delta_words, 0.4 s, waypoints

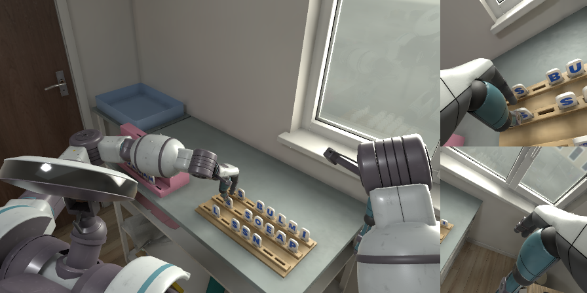R 330 490 467, 0 100 1, 81 -1 58, 119, tips 21 -14 152, 30 130 154, 6 130 155. L 45 832 980, 5 100 8, -55 10 -83, 7, tips 21 -39 154, 23 -77 155, 9 -55 93. Camera 1738, 1 53 85, 100 -1 0

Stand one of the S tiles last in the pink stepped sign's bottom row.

R right 0t500500500i500500500m500500500 L down 25 close 7t500489500i501510500m500500500
